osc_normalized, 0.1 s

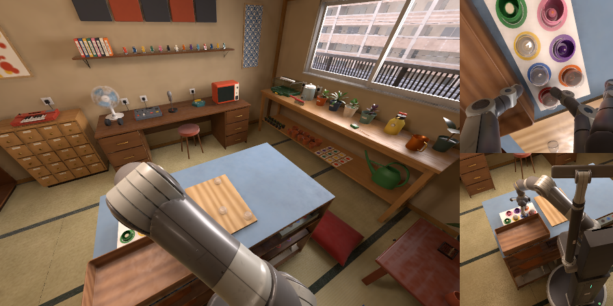R 553 363 106, 2 0 -100, 97 -26 2, 54, tips 0 -39 176, 30 125 157, 0 38 178, -30 125 157. Base. Camera 24 134 853, 77 -20 -61, -25 -97 0

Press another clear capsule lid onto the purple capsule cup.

[0.004, -0.147, -0.001, 0.000, 0.000, 0.000, 0.29, 0.000, 0.000, 0.000, 0.000, 0.000, 0.000, 0.000, 0.000, 0.000, 0.000, 0.000, 0.000, 0.000, 0.000, 0.000]
